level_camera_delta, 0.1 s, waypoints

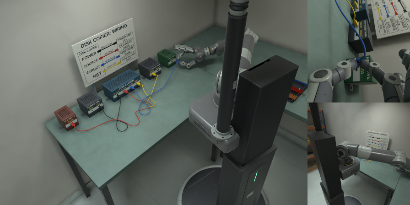R 94 1009 1546, -97 22 -6, -23 -93 30, 3, tips 0 -15 175, 30 94 176, 0 11 178, -30 95 176. Base. Camera 1082, -6 67 74, 100 9 0

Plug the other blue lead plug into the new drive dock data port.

R494510509503502502497t500511495i500500500m500482492 B500500500
